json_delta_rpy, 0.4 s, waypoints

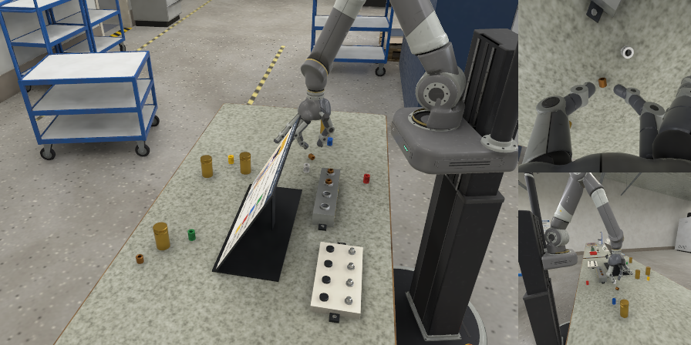R 386 -213 80, 0 1 -100, 98 22 0, 32, tips 0 -28 176, 30 125 157, 0 26 178, -30 125 157. Base. Camera 616 1199 854, -2 -84 -54, -100 4 -2

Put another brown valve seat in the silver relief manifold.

{"arm": {"position": {"x": -2.6, "y": -13.0, "z": -15.4}, "rotation": {"roll": -0.3, "pitch": -0.1, "yaw": 8.7}, "thumb": {"thumb_x": 0.0, "thumb_y": -0.7, "thumb_z": -0.3}, "index": {"index_x": 0.0, "index_y": -0.6, "index_z": 0.0}, "middle": {"middle_x": 0.0, "middle_y": -0.1, "middle_z": 0.1}, "ring": {"ring_x": 0.0, "ring_y": -0.9, "ring_z": 0.7}}, "base": {"forward": 0.1, "left": 0.0, "turn_left": 0.0}}
